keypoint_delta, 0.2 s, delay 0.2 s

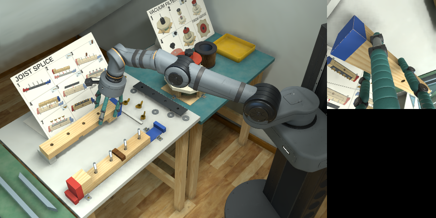R -252 1020 1045, -30 95 -3, 73 20 -66, 77. Base. Camera 1107, -1 69 73, 100 1 0

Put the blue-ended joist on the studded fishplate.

R554479493522513474508491487 B500500500
